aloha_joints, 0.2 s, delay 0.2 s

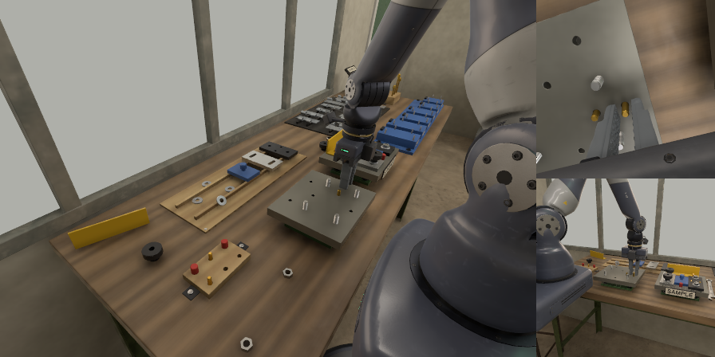R joints 41 40 112 1 28 -41, 320 -222 70, 1 1 -100, -2 -100 -1, 16. Torso joints 535. Base. Camera 157 352 438, 48 -69 -54, -81 -58 2
[0.715, 0.690, 1.957, 0.022, 0.496, -0.716, 0.15, 0.535, 0.000, 0.000, 0.000]

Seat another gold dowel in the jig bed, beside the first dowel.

[0.715, 0.651, 1.956, 0.020, 0.536, -0.713, 0.15, 0.535, 0.000, 0.000, 0.000]
